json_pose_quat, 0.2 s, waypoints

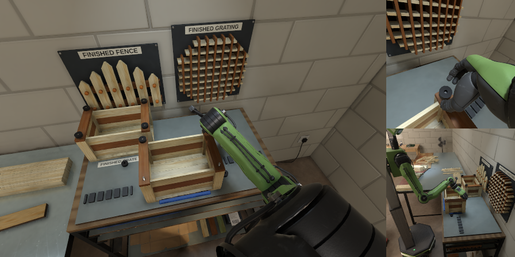R 522 -417 1058, 38 7 -92, 23 -97 2, 47, tips 15 16 124, 24 78 126, 7 78 125, -10 40 65. Base. Head -35 47. Camera 115 -46 1632, 56 -39 -73, -58 -82 0
{"arm": {"position": [0.522, -0.417, 1.058], "rotation": [0.011, -0.974, -0.116, -0.195], "gripper": 0.047, "thumb": [0.015, 0.016, 0.124], "index": [0.024, 0.078, 0.126], "middle": [0.007, 0.078, 0.125], "ring": [-0.010, 0.040, 0.065]}, "base": [0.000, 0.000, 0.000], "head": [-0.614, 0.819]}

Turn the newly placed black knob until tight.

{"arm": {"position": [0.519, -0.414, 1.066], "rotation": [0.012, -0.979, -0.116, -0.169], "index": [0.024, 0.078, 0.125]}}
